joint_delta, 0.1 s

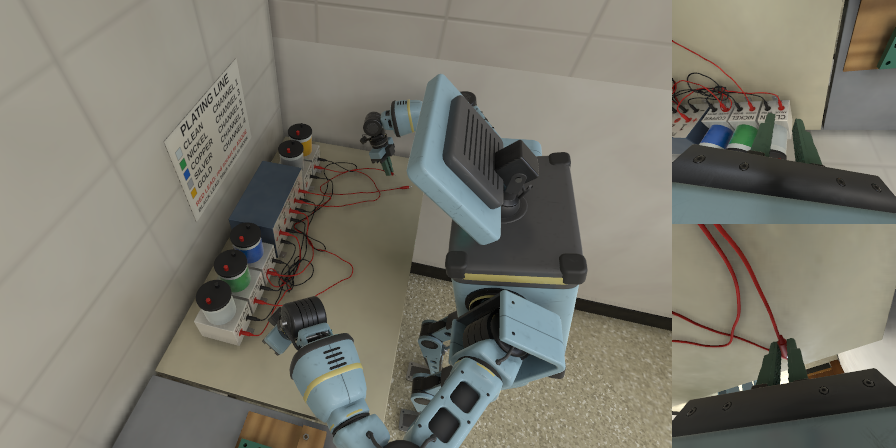R joints 101 74 -101 84 100 -94 -157, 365 -522 47, -40 11 -91, -26 -97 0, 10. L joints 129 67 -105 118 86 -68 33, 496 301 222, 40 -14 -90, 34 94 0, 26. Torso joints 469. Base. Camera 263 655 1109, 17 -62 -77, -96 -27 1

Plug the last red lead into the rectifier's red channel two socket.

R513481527506546483633490 L500500500500500500501500 B500500500
